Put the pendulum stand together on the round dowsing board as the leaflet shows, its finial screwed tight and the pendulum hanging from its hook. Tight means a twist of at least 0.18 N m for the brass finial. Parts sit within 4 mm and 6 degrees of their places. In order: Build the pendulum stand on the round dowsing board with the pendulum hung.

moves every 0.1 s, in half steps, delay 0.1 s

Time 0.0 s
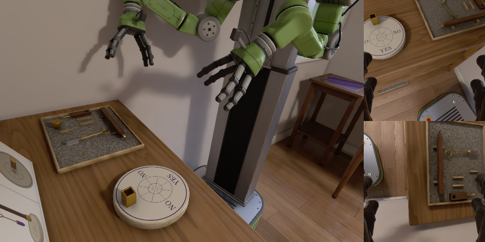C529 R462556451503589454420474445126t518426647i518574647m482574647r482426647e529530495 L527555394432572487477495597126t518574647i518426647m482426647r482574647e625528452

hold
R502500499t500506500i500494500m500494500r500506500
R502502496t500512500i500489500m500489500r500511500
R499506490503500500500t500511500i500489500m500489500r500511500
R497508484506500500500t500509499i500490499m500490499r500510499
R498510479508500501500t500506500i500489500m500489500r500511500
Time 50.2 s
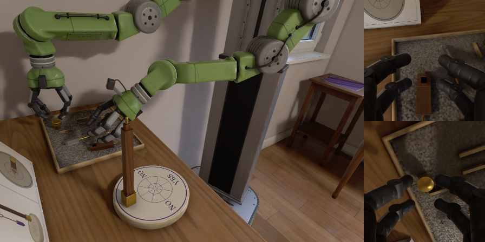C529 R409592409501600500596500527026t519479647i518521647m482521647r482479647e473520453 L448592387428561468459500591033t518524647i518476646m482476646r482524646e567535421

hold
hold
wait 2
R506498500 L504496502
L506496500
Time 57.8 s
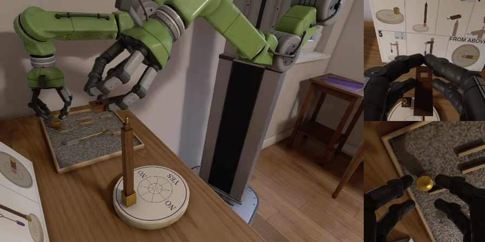C529 R410592409501600500596500527026t519479647i518521647m482521647r482479647e473520453 L470540338440564452437500578000t518505646i518492646m482482647r482518647e568529408

hold
L508500501
L514500501
L523500502
L530502501
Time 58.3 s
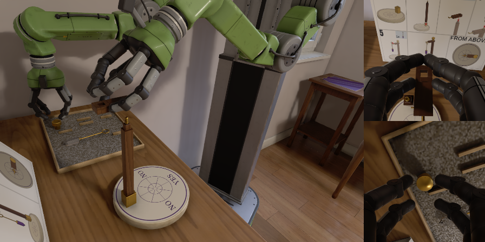C529 R410592409501600500596499527026t519479647i518521647m482521647r482479647e473520453 L472540338440564452437500578000t518505646i518492646m482482647r482518647e570530408

L535504502
L537504500501498502500
L534506500
L527508501
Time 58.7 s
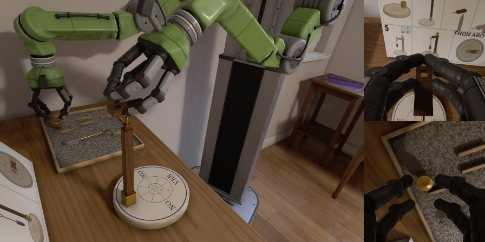C529 R410592409501600500596500527026t519479647i518521647m482521647r482479647e473520453 L479542338440564452437499577000t518505646i518492646m482482647r482518647e575532410

L518512500
L511516501
L506514500
L503508500
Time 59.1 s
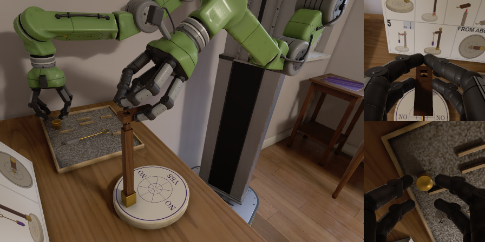C529 R410592409501600500596500527026t519479647i518521647m482521647r482479647e473520453 L481545338440564452437499577000t518505646i518492646m482482647r482518647e577533412

hold
hold
L504498502t500498499
hold
hold
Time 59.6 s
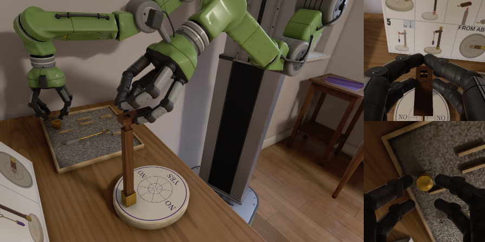C529 R410592409501600500596500527026t519479647i518521647m482521647r482479647e473520453 L482545338440564451437500577000t518505646i518492646m482482647r482518647e577533412

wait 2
L501500502
L501504502
L501508502499502498500
L503510500
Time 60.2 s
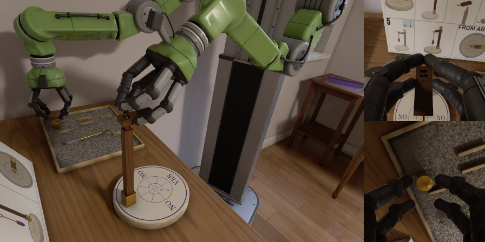C529 R410592409501600500596500527026t519479647i518521647m482521647r482479647e473520453 L481546338441564452437500578000t518505646i518492646m482482647r482518647e577533412

L503508500500500500500
L504510502
L504510502
L504508502
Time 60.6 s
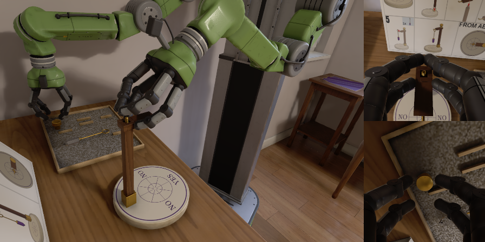C529 R410592409501600500596500527026t519479647i518521647m482521647r482479647e473520453 L481549338441564452437500578000t518505646i518492646m482482647r482518647e578533412

hold
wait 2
Lt500498499
Lt500504500i500498500m500503499r500497499
Lt500514501i500487501m500497500r500504500
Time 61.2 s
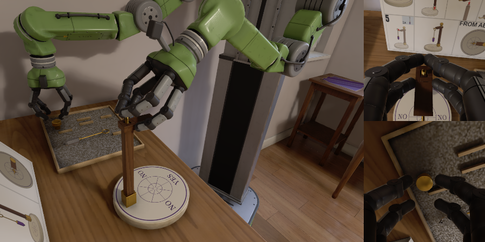C529 R410592409501600500596500527026t519479647i518521647m482521647r482479647e473520453 L482549339441564452437500578000t518506646i518492646m482482647r482518647e578534412

Lt500520501i500481501m500493500r500508500
Lt500517500i500483500m500493500r500508500
hold
Lt500503500i500496500r500502500
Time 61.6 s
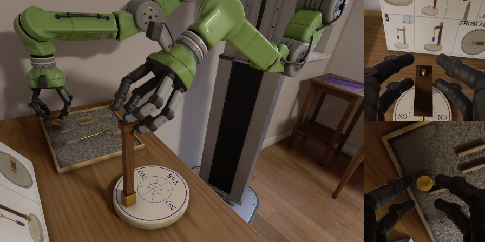C529 R410592409501600500596500527026t519479647i518521647m482521647r482479647e473520453 L482549339441564452437500578034t518526647i518475647m482475647r482525647e578534412

Li500499500
Lt500499500
L504492502i500501500
L505486503
L508474506
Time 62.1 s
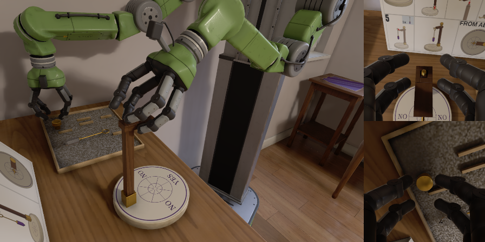C529 R410592409501600500596500527026t519479647i518521647m482521647r482479647e473520453 L482548339441564452437500578037t518527647i518473647m482474647r482526647e578533412

L512466508
L513460510
L513462510
L509470508
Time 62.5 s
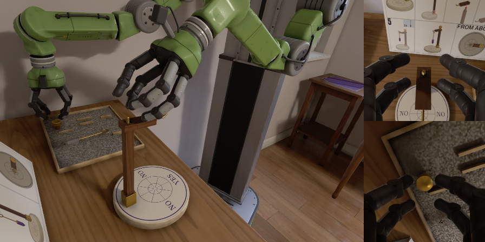C529 R410592409501600500596500527026t519479647i518521647m482521647r482479647e473520453 L484541340440564451437500578036t518526646i518474647m482474647r482526647e578532413

L507482505
L504490502
hold
hold
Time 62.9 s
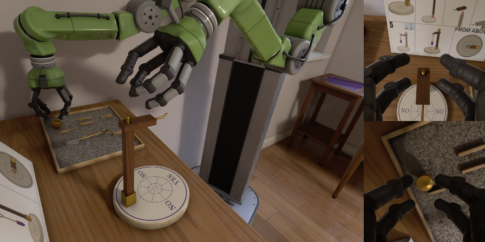C529 R410592409501600500596500527026t519479647i518521647m482521647r482479647e473520453 L485538341441564452437500578036t518526646i518474647m482474647r482526647e578532412

R503504503 L509494495
R503510503 L515486487498498501500
R503516503 L525480471498494501500
R501520502500500503500 L534478453497492503500
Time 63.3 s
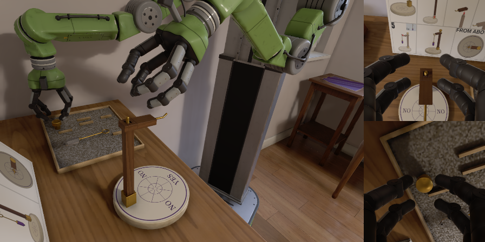C529 R410594409501600500596499527026t519479647i518521647m482521647r482479647e472520453 L486536339441564451436500577036t518526646i518474647m482474647r482526647e578532411

R504524502 L542480438497490505500
R504524502 L547488429497488505500
R503518500 L549500422494484505500
R503510500t500503500i500497500m500497500r500503500 L548512418492482506500
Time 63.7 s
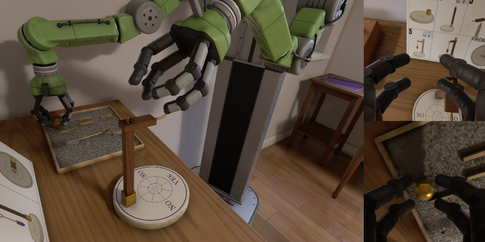C529 R410599410500600500596500527026t519479647i518521647m482521647r482479647e472521453 L495533325443561445430500572036t518526646i518474647m482474647r482526647e579531408

R503502500t500506500i500495500m500495500r500505500 L545522420492482506500
Ri500495500m500495500r500505500 L542530423494482505500
Rt500506500i500495500m500495500r500505500 L537530432494484505500
Rt500506500i500495500m500495500r500505500 L532528445494486502500
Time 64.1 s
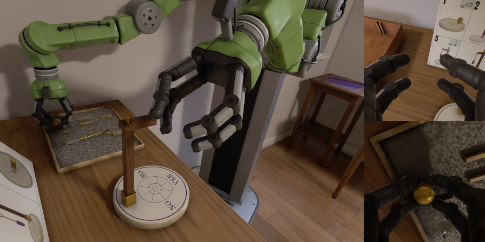C529 R410600409500600500596500527016t519485647i518517647m482516647r482484647e472521453 L504538307448556435422500562036t518526646i518474647m482474647r482526647e581532404

R501492502t500506500i500495500m500495500r500505500 L523522462496490501500
R501484502t500506500i500495500m500495500r500505500 L513512478
R501474502t500506500i500495500m500495500r500505500 L508506491498498501500
R503464500t500505500i500495500m500495500r500505500
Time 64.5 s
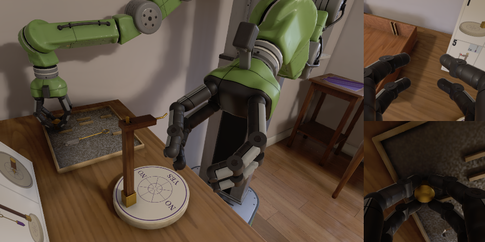C529 R410598409499600500596501527003t519492647i518511647m482511647r482489647e473521453 L508543300451554432419500558036t518526646i518474647m482474647r482526647e581532403

R504460502i500494500m500494500r500505500
R501460502t500504498i500495498m500495498r500505498
R501472502t500513493i500482491m500483491r500517491
R500480500t500507497i500491496m500492496r500508496 L503498500
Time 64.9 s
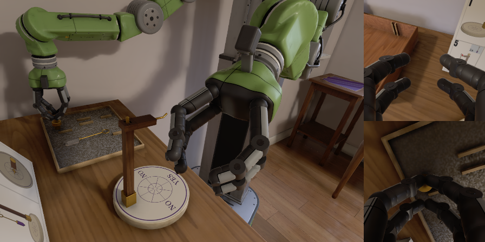C529 R410590410499600500596501527000t519495647i518508647m482506647r482493647e474521454 L508543300451554431418500558036t518526646i518474647m482474647r482526647e581532403

R503490500t500504498i500494497m500495498r500505498
Rt500503499i500495498m500496499r500504499
Rt500503498m500496498r500504498
hold
Ri500495498
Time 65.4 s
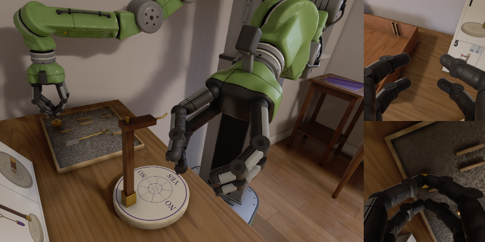C529 R410589409500600500596500527000t519495646i518508647m482506646r482494646e474520454 L508543300451554431418500558036t518526646i518474647m482474647r482526647e581532403

R506494498502498499500m500496498
R510486494503496500500
R517476483506492500500
R525468474507486499500t500503498
R534456463508480501500
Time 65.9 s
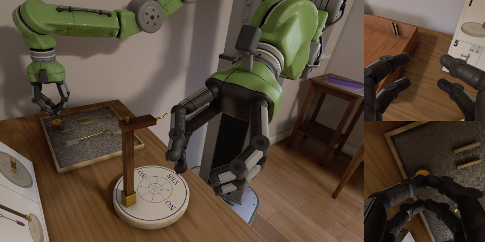C529 R412586407500600503595499532000t519495646i518508647m482506646r482494646e474519451 L508543300451554431418500558036t518526646i518474647m482474647r482526647e581532403

R541448455508474501500
R544440447507470499500t500503499i500496498r500504498
R545436441506470500500m500496498
R545436436501468502500
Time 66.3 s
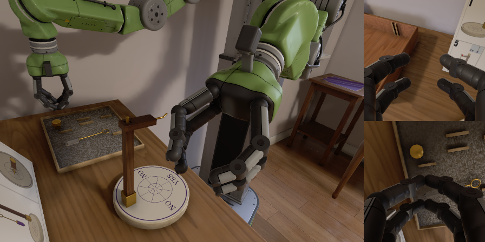C529 R420574397498600508587498550000t519495646i518507646m482506646r482494646e478515445 L508543300451554431418500558036t518526646i518474647m482474647r482526647e581532403

R545438433496466501500m500497498
R546438430491466502500
R547440432490466501500
R549442430489466499500r500503499
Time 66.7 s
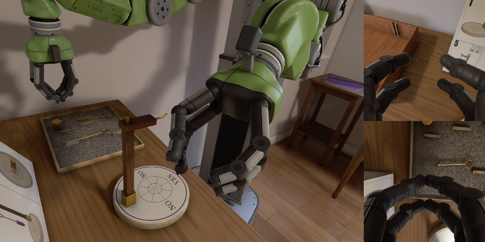C529 R430562382494600504572502569000t519495646i518508646m482507646r482494646e481511438 L508543300451554431418500558036t518526646i518474647m482474647r482526647e581532403

R547442429487468500500
R549444430487468500500t500502499
R550446429487466498500
R554450431489466496500
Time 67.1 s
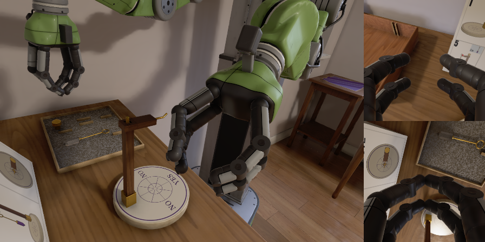C529 R440550366494600494553508584000t519495646i518508646m482507646r482494646e484506432 L508543300451554431418500558036t518526646i518474647m482474647r482526647e581532403

R558452433492468496500
R564454433495466497500
R569458436497464497500
R576466444502464496500
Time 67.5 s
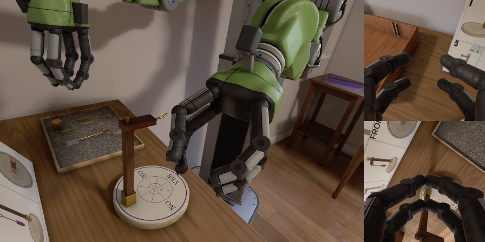C529 R452540351499599488530512595000t519495646i518507646m482507646r482494646e487498423 L508543300451554431418500558036t518526646i518474647m482474647r482526647e581532403

R581472450506464498500
R583482459509466498500
R586494469510468499500
R583504480510472502500
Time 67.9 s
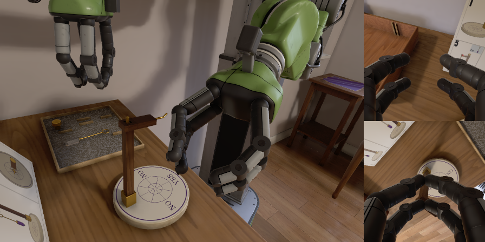C529 R469536340503600494505506600000t519495646i518507646m482507646r482494646e494490414 L508543299451554431418500558036t518526646i518474647m482474647r482526647e581532403

R576508488507476505500m500496499
R563512497505482503500
R549514503503486503500
R534512506501492502500t500502498i500497498
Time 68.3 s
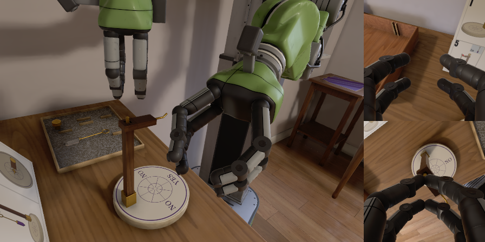C529 R485538337501600500489500599000t519495646i518507646m482506646r482493646e501490412 L508543299451554431418500558036t518526646i518474647m482474647r482526647e581532403

R518510506501496502500
R507504505
hold
R501498504
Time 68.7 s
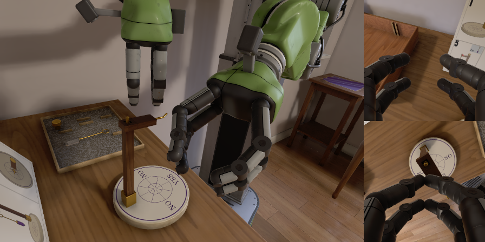C529 R488540338500600501485499599000t519494645i518507646m482506646r482493646e503491412 L508543299451554431418500558036t518526646i518474647m482474647r482526647e581532403

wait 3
R500498506
R498498507
hold
hold
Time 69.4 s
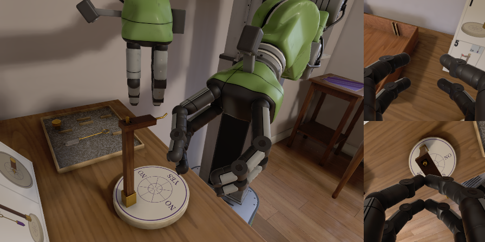C529 R488540338500600501486499599000t519494645i518507646m482506646r482493646e503492413 L508543299451554431418500558036t518526646i518474647m482474647r482526647e581532403

hold
R494496502499502498500t500501500i500498500m500498499r500502499
R484492500497504497500t500493501i500506501m500505500r500495500
R470486499496508495500t500485501i500513501m500513501r500487501
R456484498492512494500t500484501i500515501m500515501r500485501
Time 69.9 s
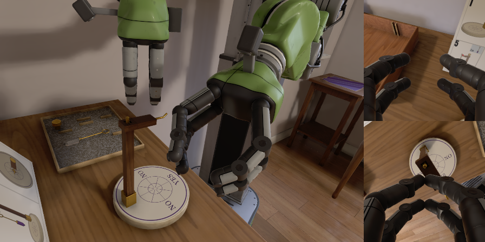C529 R486539338501600500488500599003t519491646i518510646m482509646r482491646e500491412 L508543299451554431418500558036t518526646i518474647m482474647r482526647e581532403

R442486499489518493500t500490500i500510500e464504504 Le497498497
R431488505486522493500r500495500
R421494515483528496500m500502500
R416504524480532498500t500501500
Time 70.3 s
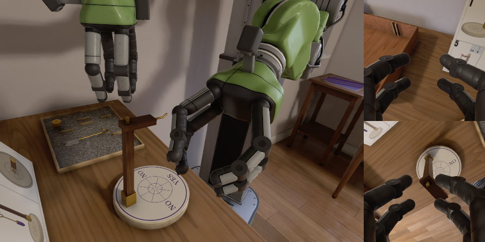C529 R473536337505599491502509600028t519478646i518522647m482522647r482478647e492493415 L508543299451554431418500558036t518526646i518474647m482474647r482526647e581532403

R419516534481532503500
R425526545484532506500i500499500
R432534552487532506500m500499500r500501500
R435542560489534509500
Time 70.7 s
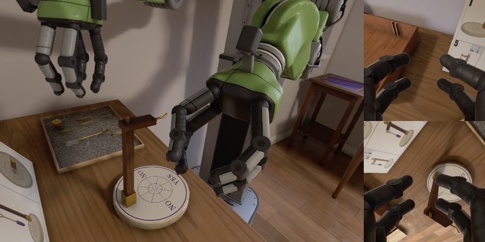C529 R456540344500597478525522594027t519479646i518522646m482522647r482478647e488504426 L508543300451554431418500558036t518526646i518474647m482474647r482526647e581532403

R440548566494532508500
R447550571498532507500
R450552574502532506500
R451556578505532506500
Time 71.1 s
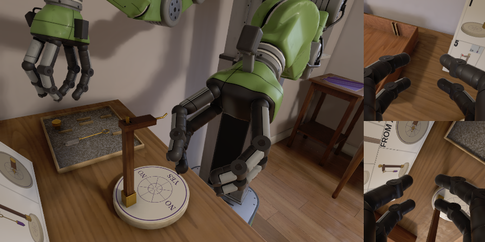C529 R443551358489596475546527585027t519479646i518521646m482521647r482479647e488515438 L508543300451554431418500558036t518526646i518474647m482474647r482526647e581532403

R455556580508530504500
R459558579511530501500
R458558577512532498500
R459560579512534495500
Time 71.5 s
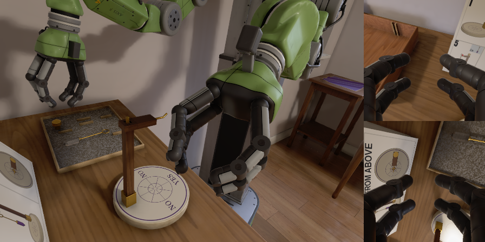C529 R433563375483597484564523574026t519479646i518521646m482521647r482479647e488521446 L508543300451554431418500558036t518526646i518474647m482474647r482526647e581532403

R458558580513534494500
R458558577512534493500
R454558576509536489500
R453558574505536488500
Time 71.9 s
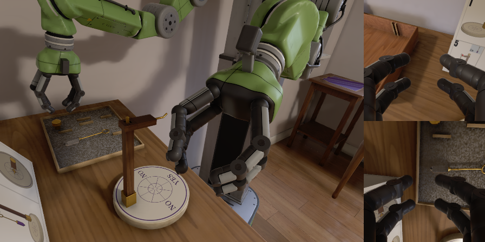C529 R423576392486599497581513556026t519479646i518521646m482521647r482479647e484523450 L508543300451554431418500558036t518526646i518474647m482474647r482526647e581532403

R453554568504532489500
R458548559501530489500
R463538547499526490500
R470530539498520491500
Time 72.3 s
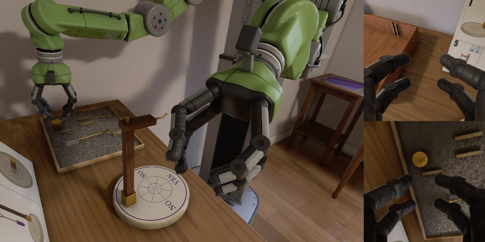C529 R414588405496600501593504536026t519479646i518521646m482521647r482479647e476521453 L508543300451554431418500558036t518526646i518474647m482474647r482526647e581532403

R479520525499512496500
R489510515499508498500
R496502508
hold
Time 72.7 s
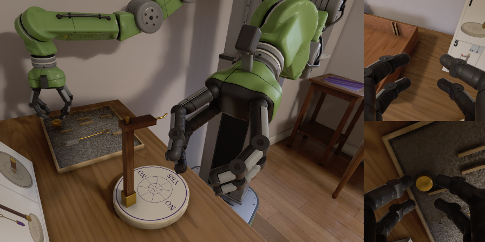C529 R409592410500600500596500527026t519479646i518521646m482521647r482479647e473520454 L508543300451554431418500558036t518526646i518474647m482474647r482526647e581532403

R503498500
hold
hold
hold
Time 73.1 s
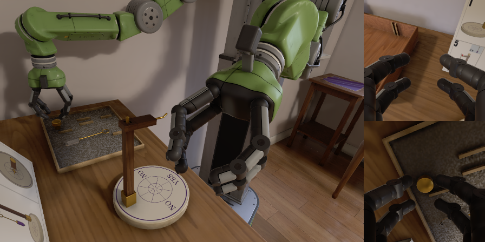C529 R409592410499600500596501527026t519479646i518521646m482521647r482479647e473521454 L508543300451554431418500558036t518526646i518474647m482474647r482526647e581532403

R503498500
R504498499
hold
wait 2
R501504502e493484495 Le500488500
